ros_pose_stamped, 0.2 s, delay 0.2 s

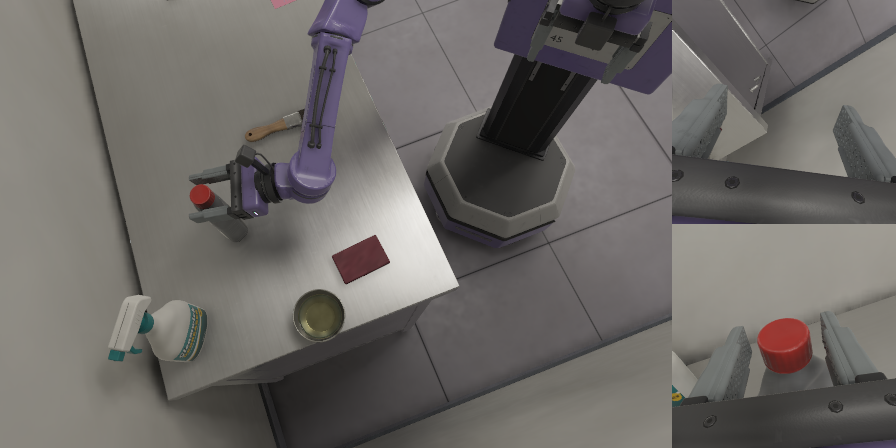R 713 -534 162, 49 -85 -18, -87 -50 0, 62. L 356 -45 340, 0 0 -100, 0 100 0, 94. Camera 860 -130 927, -25 -20 -95, -41 91 -8
right_pose: {position: {x: 0.7131, y: -0.5343, z: 0.1622}, orientation: {x: 0.665, y: -0.382, z: 0.555, w: 0.322}}
right_gripper: {position: 0.0620}
left_pose: {position: {x: 0.3561, y: -0.0453, z: 0.3398}, orientation: {x: 0.000, y: 1.000, z: 0.000, w: 0.000}}
left_gripper: {position: 0.0940}

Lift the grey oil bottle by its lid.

right_pose: {position: {x: 0.7146, y: -0.5369, z: 0.1613}, orientation: {x: 0.665, y: -0.382, z: 0.556, w: 0.321}}
right_gripper: {position: 0.0220}
left_pose: {position: {x: 0.3561, y: -0.0453, z: 0.3397}, orientation: {x: 0.000, y: 1.000, z: 0.000, w: 0.000}}
